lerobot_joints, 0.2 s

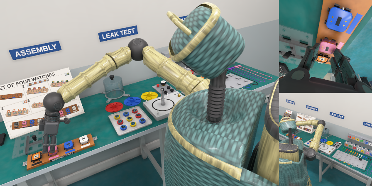R joints 113 12 71 96 104 54 20, 730 226 835, 19 34 -92, -87 50 1, 45. Torso joints 417. Base. Camera -84 486 1459, 56 -67 -49, -80 -59 -11
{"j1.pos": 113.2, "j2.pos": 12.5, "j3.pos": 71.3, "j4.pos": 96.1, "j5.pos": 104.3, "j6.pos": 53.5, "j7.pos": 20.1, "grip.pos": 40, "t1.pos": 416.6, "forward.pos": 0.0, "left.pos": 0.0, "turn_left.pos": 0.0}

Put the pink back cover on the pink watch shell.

{"j1.pos": 113.1, "j2.pos": 12.5, "j3.pos": 71.2, "j4.pos": 96.1, "j5.pos": 104.2, "j6.pos": 53.4, "j7.pos": 20.1, "grip.pos": 37, "t1.pos": 416.6, "forward.pos": 0.0, "left.pos": 0.0, "turn_left.pos": 0.0}
